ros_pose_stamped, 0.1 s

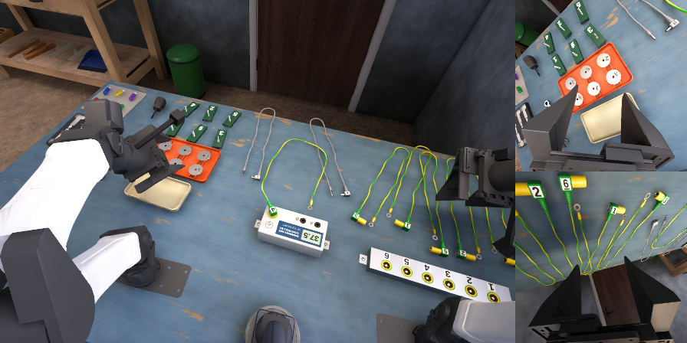R 332 -338 113, 46 29 -84, -19 95 23, 75. L 314 313 115, 60 -7 -80, -64 -64 -43, 75. Camera -69 17 607, 60 13 -79, 23 -97 1
right_pose: {position: {x: 0.3317, y: -0.3377, z: 0.1133}, orientation: {x: -0.065, y: 0.957, z: 0.136, w: 0.247}}
right_gripper: {position: 0.0750}
left_pose: {position: {x: 0.3145, y: 0.3130, z: 0.1153}, orientation: {x: -0.854, y: 0.413, z: -0.297, w: 0.106}}
left_gripper: {position: 0.0750}

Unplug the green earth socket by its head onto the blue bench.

left_pose: {position: {x: 0.3143, y: 0.3122, z: 0.1148}, orientation: {x: -0.854, y: 0.414, z: -0.295, w: 0.106}}
left_gripper: {position: 0.0728}
